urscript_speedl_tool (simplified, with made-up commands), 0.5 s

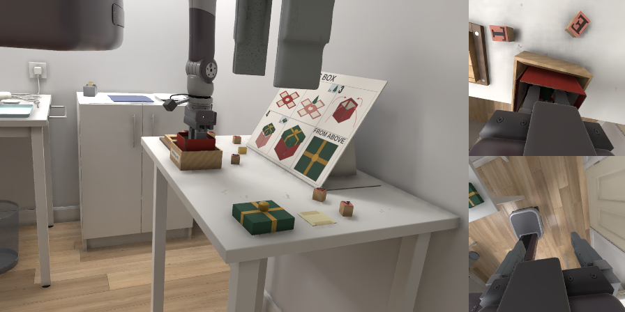R 28 10 303, 0 100 0, 26 0 -97, 94. L -81 282 1016, -1 100 0, 45 0 -89, 29. Base. Camera 313, 2 27 96, 100 -8 0

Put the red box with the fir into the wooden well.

right: speedl(in_tool([0.001, 0.000, 0.000, 0.00, 0.00, 0.00]), a=5)
right: rq_move(0)
left: speedl(in_tool([0.000, 0.000, 0.001, 0.00, 0.02, 0.00]), a=5)
left: rq_move(136)
set_base([0.000, 0.000, 0.000])
